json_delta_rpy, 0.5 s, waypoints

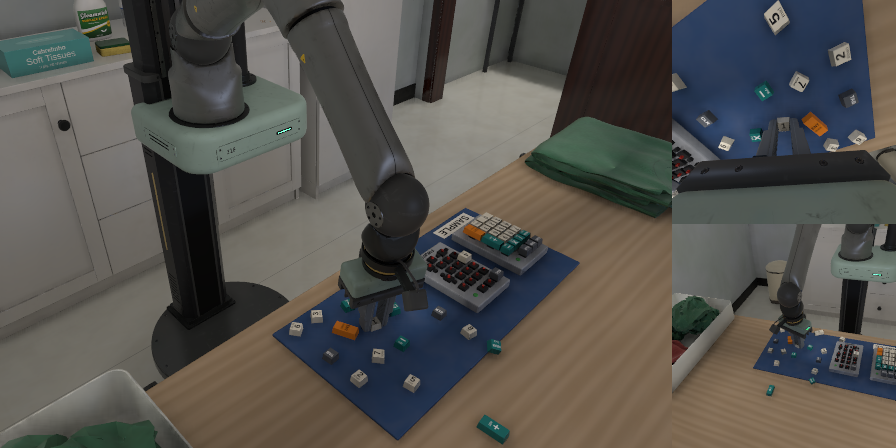R 612 -112 19, -13 5 -99, -35 -94 0, 17. Base. Camera 978 -572 596, -57 59 -57, 70 71 2

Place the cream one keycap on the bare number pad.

{"arm": {"position": {"x": 1.7, "y": -0.1, "z": 15.7}, "grip": 0.06}, "base": {"forward": 0.0, "left": -0.1, "turn_left": 0.0}}
